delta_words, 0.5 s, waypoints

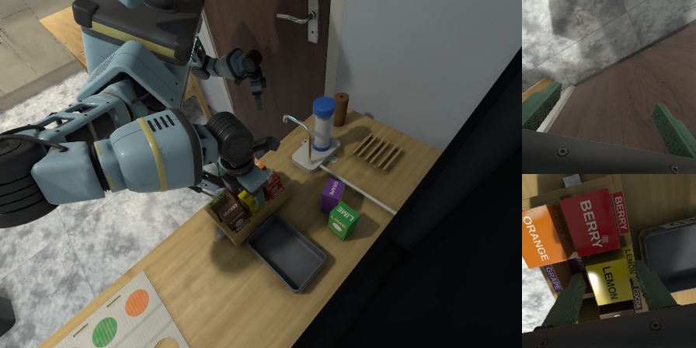R -106 520 313, 1 100 -1, 69 -1 -73, 60. L -125 768 1001, 0 100 0, -3 0 100, 110. Base. Camera 1399, -12 81 58, 99 15 0

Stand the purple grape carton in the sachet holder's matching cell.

R up 18 open 7 B500500500
